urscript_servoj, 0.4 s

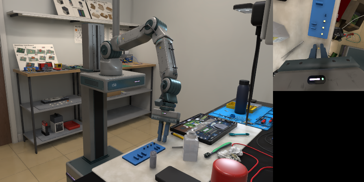R joints -3 67 -24 82 10 26 -120, 658 -200 19, 11 -32 -94, -96 -27 -2, 12. Torso joints 559. Base. Camera 1150 -848 409, -69 69 -23, 70 71 2
servoj([-0.0484, 1.1607, -0.4237, 1.4250, 0.1682, 0.4455, -2.0931])
rq_move(227)
set_torso([0.559])
set_base([0.000, 0.000, 0.0000])

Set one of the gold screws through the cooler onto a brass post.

servoj([-0.0484, 1.1614, -0.4237, 1.4240, 0.1681, 0.4459, -2.0928])
rq_move(233)
set_base([0.000, 0.000, 0.0001])
